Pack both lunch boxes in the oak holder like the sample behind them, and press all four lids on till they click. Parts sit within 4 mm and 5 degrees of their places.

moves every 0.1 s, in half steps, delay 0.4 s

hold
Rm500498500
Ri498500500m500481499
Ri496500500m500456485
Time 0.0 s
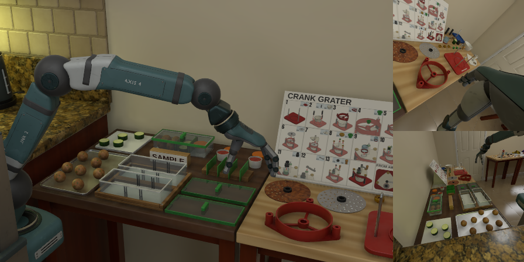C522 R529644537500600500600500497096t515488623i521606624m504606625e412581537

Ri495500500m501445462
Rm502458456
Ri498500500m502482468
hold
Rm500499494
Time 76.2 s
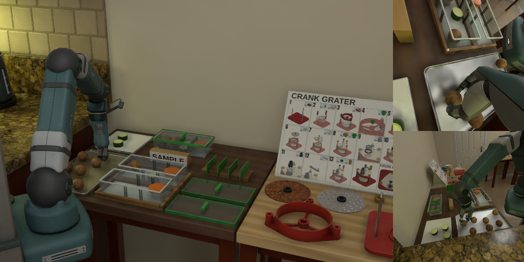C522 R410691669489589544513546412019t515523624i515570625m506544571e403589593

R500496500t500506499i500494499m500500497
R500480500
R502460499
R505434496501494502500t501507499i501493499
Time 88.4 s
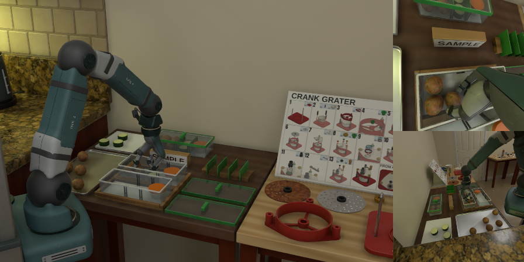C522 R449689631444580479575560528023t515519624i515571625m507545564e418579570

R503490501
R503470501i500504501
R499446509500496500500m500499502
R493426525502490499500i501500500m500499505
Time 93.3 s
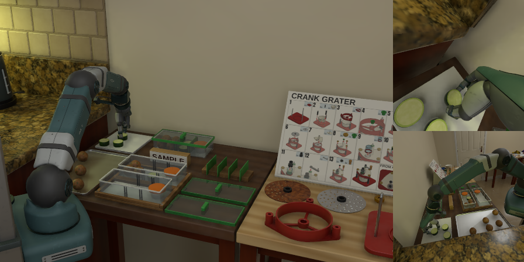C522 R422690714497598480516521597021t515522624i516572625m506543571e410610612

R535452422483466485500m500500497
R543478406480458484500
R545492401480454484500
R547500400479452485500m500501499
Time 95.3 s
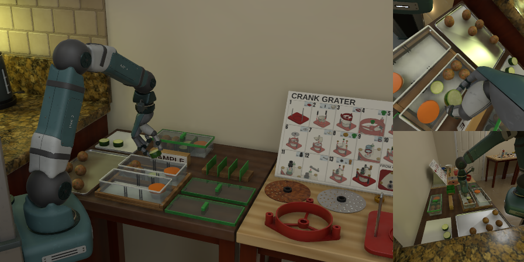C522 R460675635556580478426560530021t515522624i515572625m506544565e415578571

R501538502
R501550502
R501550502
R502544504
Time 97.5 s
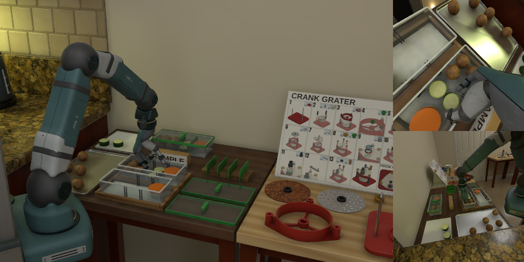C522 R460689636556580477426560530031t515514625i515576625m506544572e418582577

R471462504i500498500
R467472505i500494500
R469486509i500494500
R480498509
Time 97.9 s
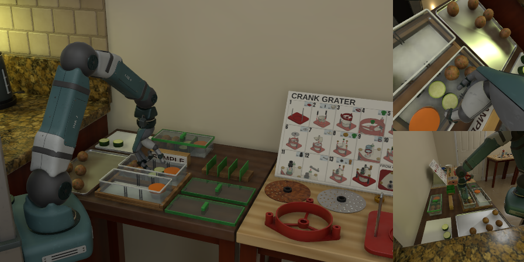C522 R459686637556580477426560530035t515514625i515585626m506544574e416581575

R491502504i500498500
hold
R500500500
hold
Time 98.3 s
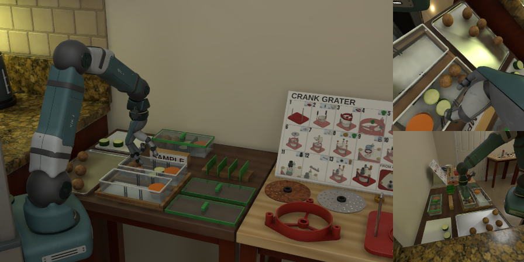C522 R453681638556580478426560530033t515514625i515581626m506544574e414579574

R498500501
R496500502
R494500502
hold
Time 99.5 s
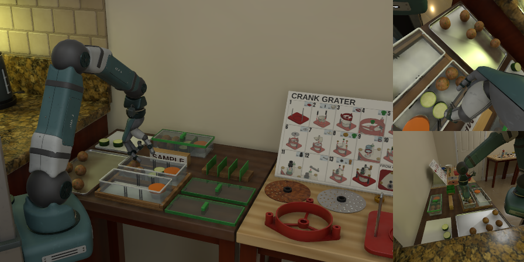C522 R451679639556580477426560530032t515514625i515579626m506544574e413579573

R475466517496548502500
R466476523494564500500
R461486527494574500500
R461492527493576499500
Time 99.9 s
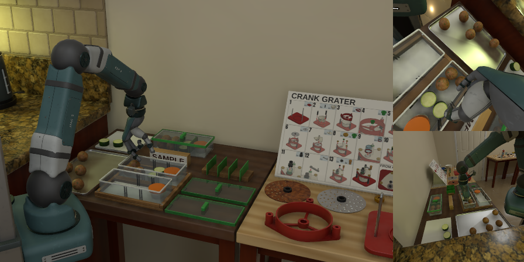C522 R450676639554580474428560534032t515514625i515579626m506544574e412579573

R463496526495576498500
R464498524494576496500
R464500522494576496500
R464500524494576496500
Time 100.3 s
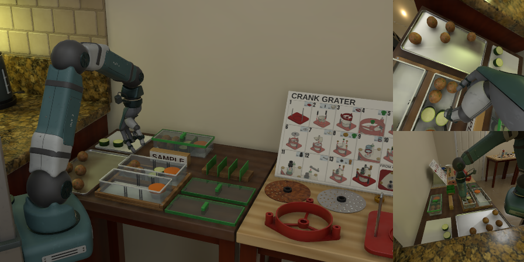C522 R442672643536578449450562561032t515514625i515579626m506544574e412581578

R464500522491576495500
R463500520491574495500
R465502519492574492500
R465500519494576492500
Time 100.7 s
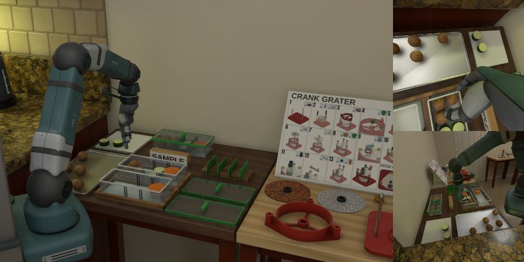C522 R434671647508576435485565574032t515514625i515579626m506544574e412583581

R464500517492576490500
R463500516492574490500
R461500516493574488500
R461500516493574488500
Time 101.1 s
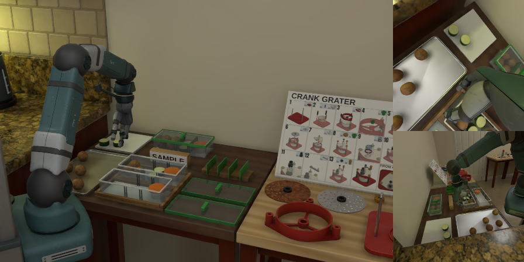C522 R425671652475572435527569567032t515514625i515579626m506544574e411584584

R461500514492574486500
R459500515492574486500
R459500515491574484500
R459500515491574484500
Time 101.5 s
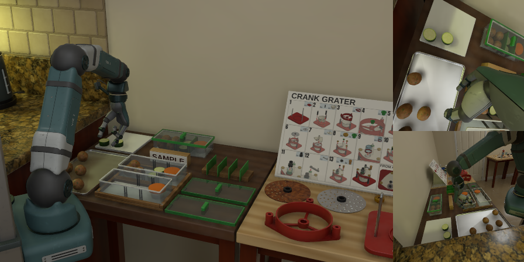C522 R415671657447572456565569533032t515514625i515579626m506544574e408584585

R457506516492574482500
R454510515494574481500
R454522515493572479500
R459532515494568481500
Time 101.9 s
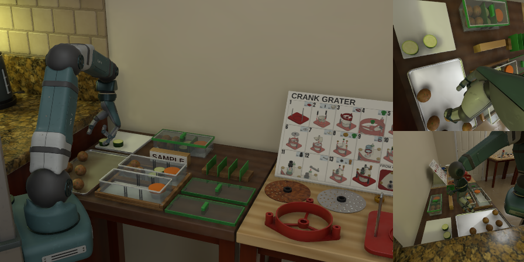C522 R407671661438575479578563495032t515514625i515579626m506544574e405584586

R471542512496550484500
R483544505498530490500
R494530500498514496500
hold
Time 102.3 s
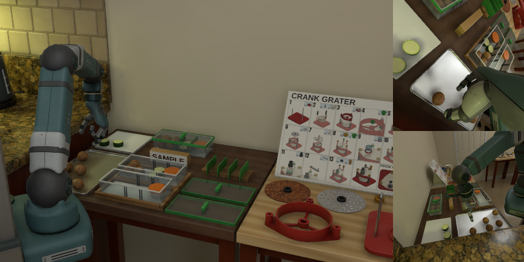C522 R396675666447585510569549446032t515514625i515579626m506544574e399586590

hold
hold
hold
R497518497
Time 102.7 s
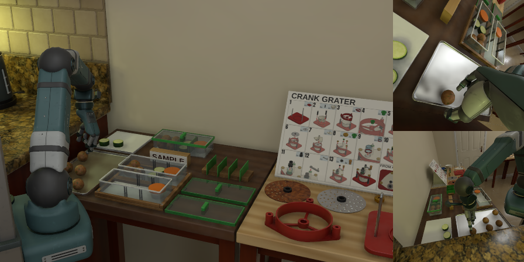C522 R393683667456588518559544432032t515514625i515579626m506544574e398588593

R494536496
R496542495500500500500
R499536498
R500522500
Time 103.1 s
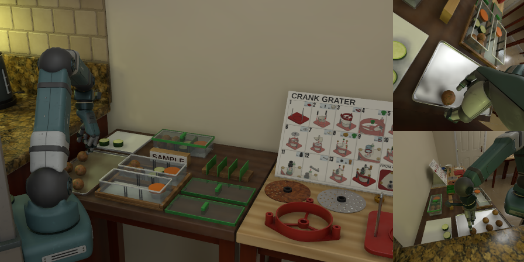C522 R393684667456588518559544433032t515514625i515579626m506544574e398589593

hold
hold
Rt500505500i500495500
hold
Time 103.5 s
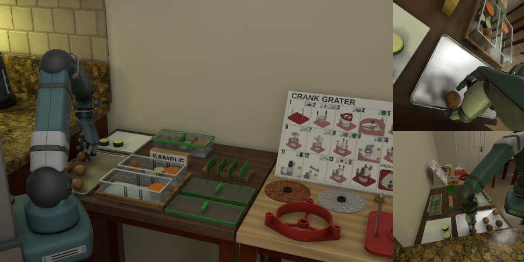C522 R393691667456588518559544432032t515514625i515578626m506544574e398590595

Ri500495500
Rt500504500i500494500
Rt500504500i500494500
Rt500504500i500494500
Rt500502499i500497499
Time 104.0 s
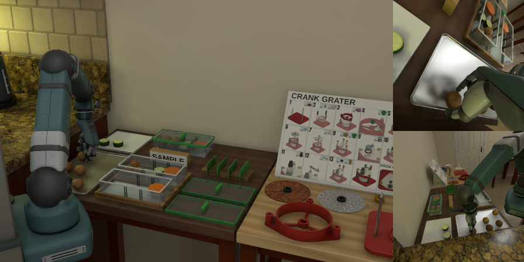C522 R392691667456588518559544433026t515518625i515574626m506544574e397591595

Rt500506499i500494499m500500498
Rm500500497
Rt500507499i500494499m500500497
Rt500507499i501493498m500500497
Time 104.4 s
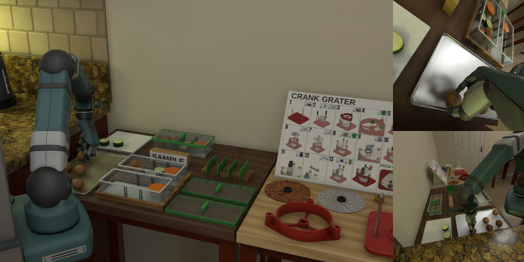C522 R393691667456588518559544433021t515520625i515570626m506544574e398591595

Rt500508499m500500497
Ri501493499m500500497
Rm500500497
R499488498m500500497
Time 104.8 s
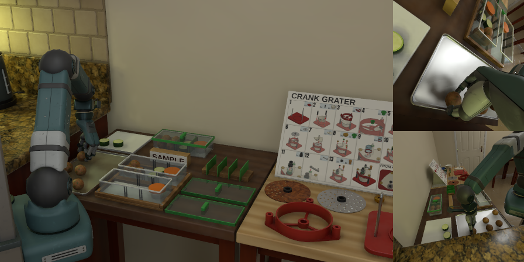C522 R393691667456588518559544433020t515521624i515569626m506544571e398591595

R499468498i501492498m500500497
R506442498
R513418495500502500500
R534418483501506502500
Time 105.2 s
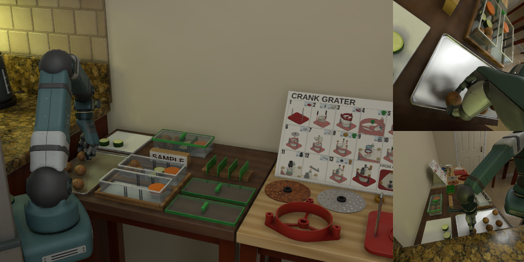C522 R393691667456588518559544433019t515522624i515569626m506544568e398591595

R566440466503510501500
R591468453503514503500
R600486449502516504500
R600496449501516502500
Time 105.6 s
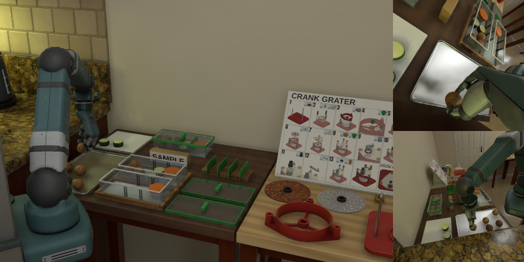C522 R394680666456588519559544432018t515522625i516568625m506544565e398587591

R598500450502516504500
R597502448503516503500
R597502448503516503500
R596502451503516501500
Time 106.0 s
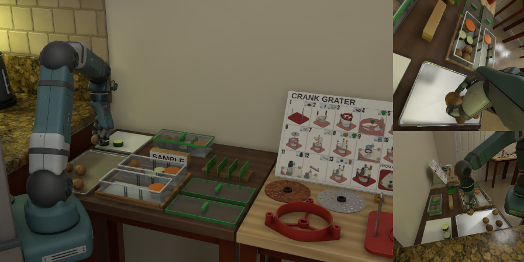C522 R411671658457587525552546428018t515522624i516567625m506544565e404581580

R595504451503516501500
R581510460503514501500
R559516471503510501500
R532516484502506499500
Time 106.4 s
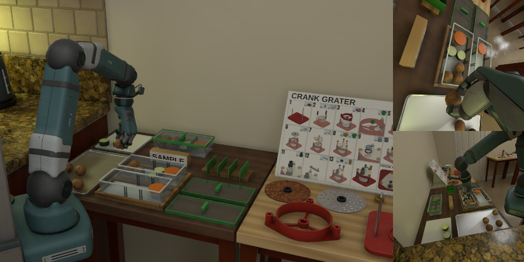C522 R433671647458585531543549424018t515522624i516567625m506544565e410578573

R511510495
hold
hold
hold
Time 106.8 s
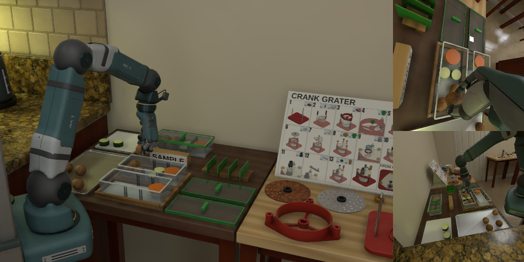C522 R451673638460584537534551421018t515523624i516567625m506544565e416578570

hold
R500518500t501507499i500495499m500501499
R499538498
R499552498
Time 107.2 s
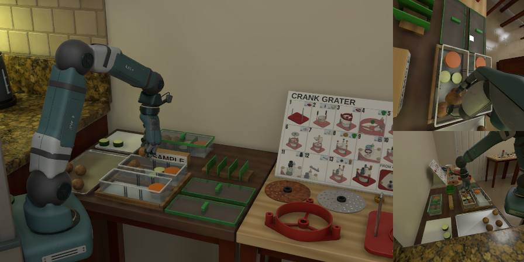C522 R452674637461584538533551421018t515523624i516567625m506544565e416578570

R500550500
R501544502
R502534504
R501518502
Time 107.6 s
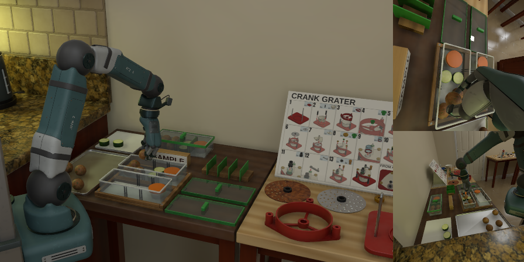C522 R452680637461584538534551421018t515523625i515568625m506545564e418580572

hold
hold
hold
hold
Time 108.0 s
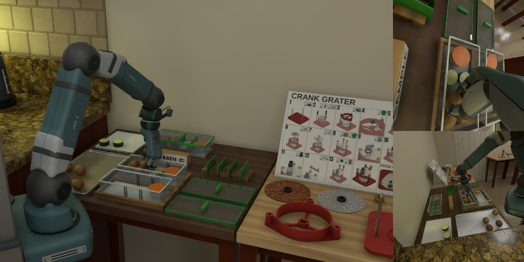C522 R452688637461584538533551421018t515523625i515568625m506545564e420581575

Rt500503499i500497499
Rt500499500i500499500
Rt500498500i500502500
Rt500496500i500504500
Ri500504500
Rt500498500i500504500m500499503
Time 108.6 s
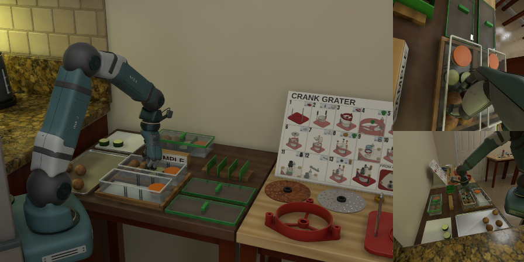C522 R452688637461584538534551421018t515523624i515568625m506545564e420581575

hold
hold
R501490497
R504472494
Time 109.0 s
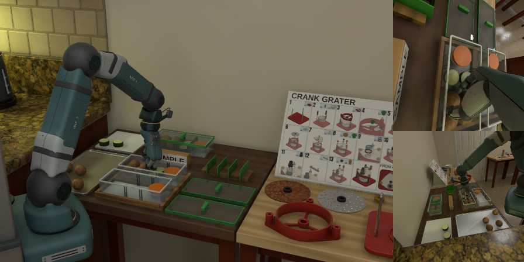C522 R452688637461584538534551421023t515520624i515571625m506545564e420581575

R501452497503494501500m500500503
R491436510504484500500m500500505
R478440531509466501500t500501500m500500505
R468462553515446500500m500500504
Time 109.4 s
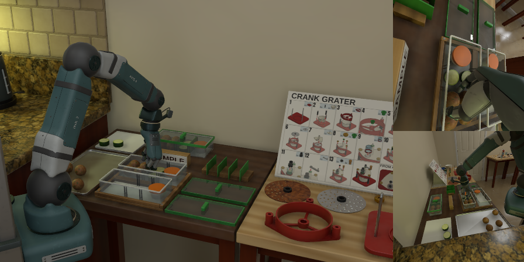C522 R453687637461584538533551421025t515519624i515574625m506544567e419581574

R462484564519432499500
R461494566520428496500m500500502
R458498565520428496500
R458500565517428495500
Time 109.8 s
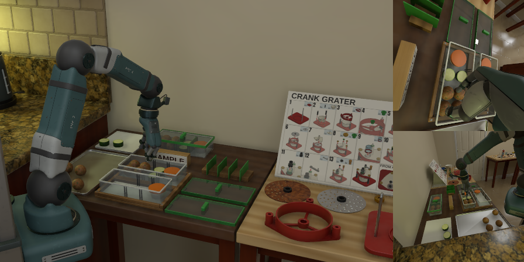C522 R449675641454582534547555431024t515519624i515574625m506544572e416579571

R457500568517428493500
R455500569518428492500
R453500570518428490500
R453498570517428489500
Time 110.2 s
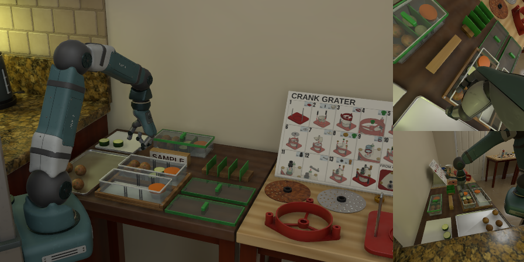C522 R441673653443580520572560466024t515520624i515574625m506543574e414580574

R453500568516428487500
R450500567516430487500
R448500567517430484500
R448500567516430482500
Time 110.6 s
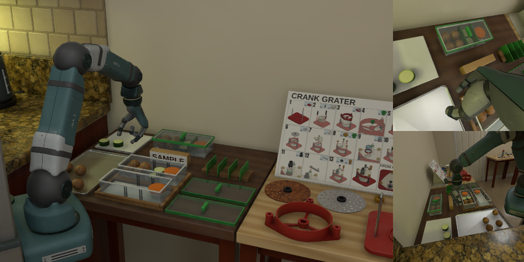C522 R431673668443582496580556521024t515520624i515574625m506543574e412583583

R448500567516430482500
R446502566516430480500
R445510565517432478500
R448522561517434478500
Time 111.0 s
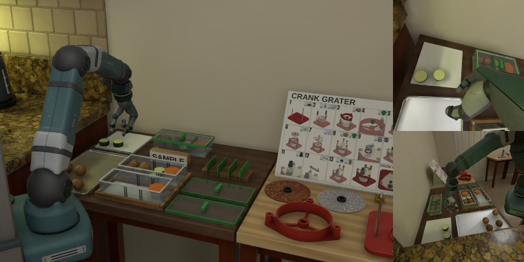C522 R421673682459589480562543565024t515520624i515574625m506543574e409587590

R456534551514446481500
R470542532510466487500
R484536513506484493500
R494518502
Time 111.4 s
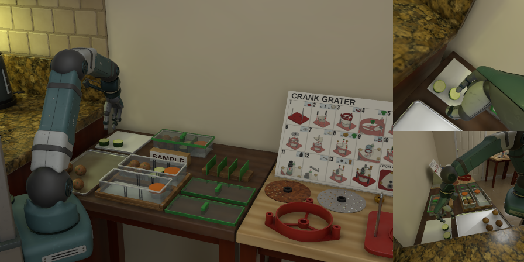C522 R413674694482595475531530590024t515520624i515574625m506543574e406591595

hold
R500500500
hold
R499504498t500494500i500505500
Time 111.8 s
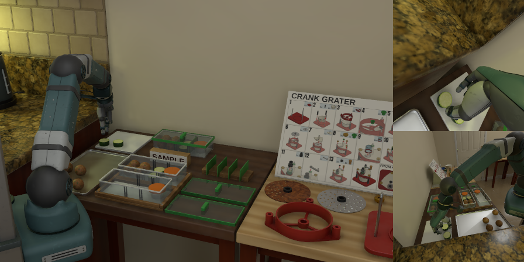C522 R407682702498598479507521597024t515520624i515574625m506543574e403596601

R497512497500500500500
R494520496
R497524497t500498500
R497528497
R499532498
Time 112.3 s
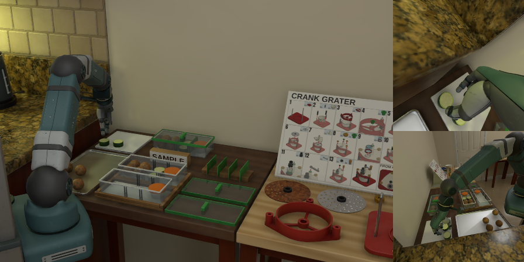C522 R407683701498598479507521598027t515517625i515576625m506543574e403596601

R499526498
R500512500
hold
Ri500501500
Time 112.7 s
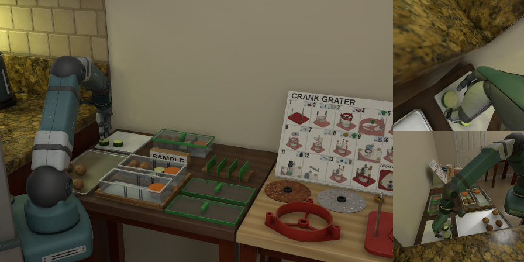C522 R406689701498598479507521598032t515514624i515579625m506543574e403597602

hold
Rt500506500i500495500
hold
hold
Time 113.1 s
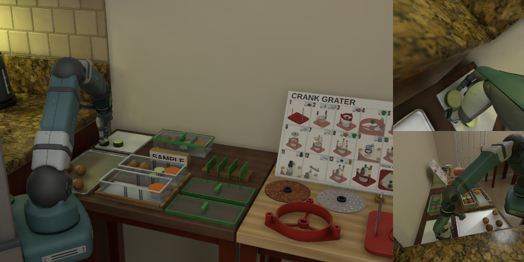C522 R406691701498598479507521598032t515514624i515578625m506543574e403598603

Rt500505500i500495500
Rt500504500i500495500
Rt500500499i501500500
Rt500503499i501497499m500500499
Rt501506499i501494499m500500497
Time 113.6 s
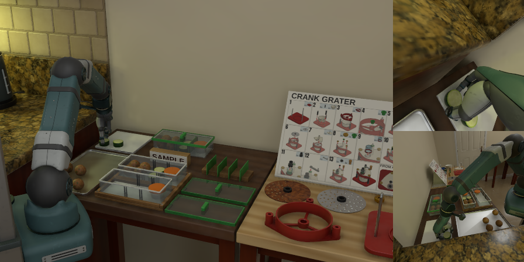C522 R406691701498598479507521598023t515520625i515573625m506543574e403598603

R500490500
R500470500m500500497
R501444497t500506499i500494499m500500497
R503418492499498498500t500507499m500500497
R511416469496490495500m500500497
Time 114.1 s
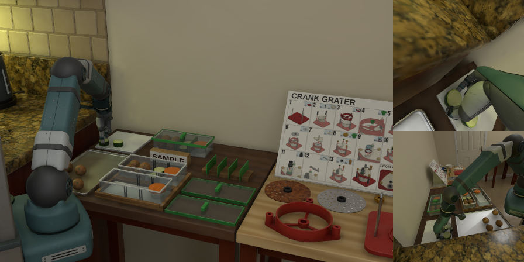C522 R406691701498598479507521598022t515521624i516572625m506544572e403598603

R522436439492480490500m500500497
R533464412487472486500
R537484402485468485500m500501497
R537496398483466485500
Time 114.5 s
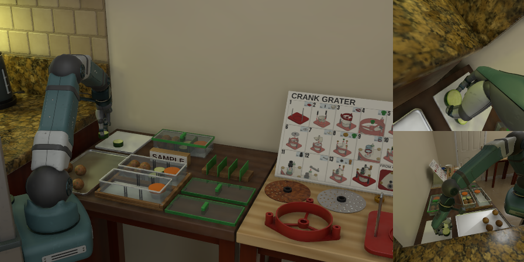C522 R406678700499598479506521598021t515521624i515572625m506544569e403592597

R539500397484466487500
R539502397484466487500
R539502397483464490500
R539502397483464490500
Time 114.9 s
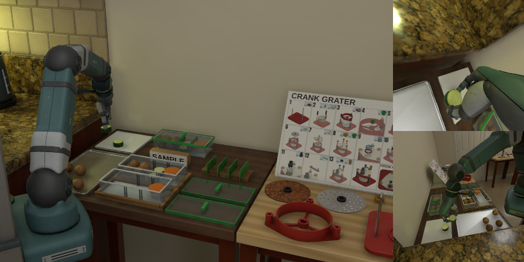C522 R412671684512596473491528596021t515522624i515572625m506544566e403585587

R541502396484464492500
R540502394484464492500
R540502394484464494500
R541500396483464496500
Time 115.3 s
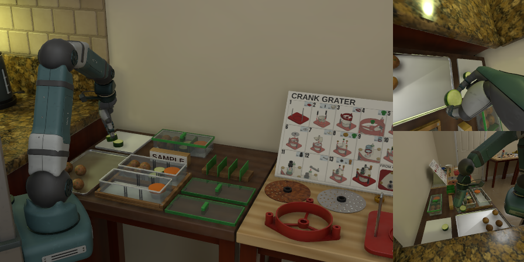C522 R421671660530590468468541585022t515522624i515572625m506545564e404577571

R543500395483464496500
R542502393484464498500
R542502393485464500500
R543502395485464500500
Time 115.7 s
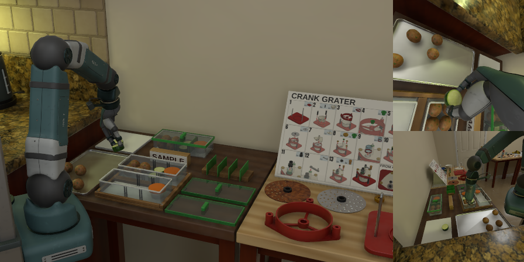C522 R429671640542585468453550572022t515522624i515572625m506545564e404574561

R542506398486464502500
R534512412488470503500
R525520435491478504500
R515518463494486502500
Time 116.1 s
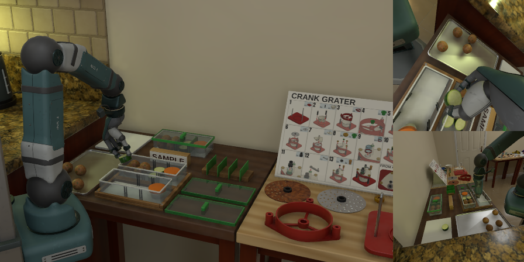C522 R438671616552581472436559549022t515522624i515572625m506545564e400572545

R506510484
hold
hold
hold
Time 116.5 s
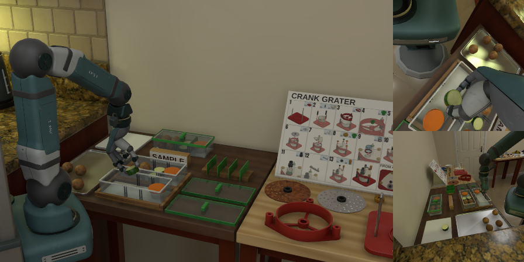C522 R445674600556580477426560531022t515522624i515572625m506545564e398572540

R500520500
R500540500
R500550500
R499550498
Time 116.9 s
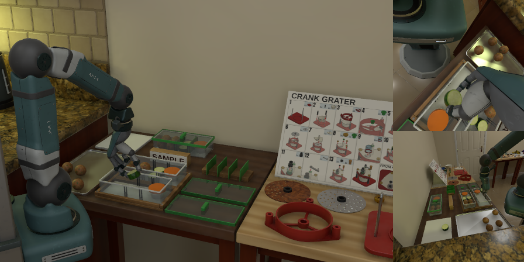C522 R445675599556580478426560530022t515522624i515572625m506545564e398572540

R498544496
R498532496500500500500
R498518496
hold
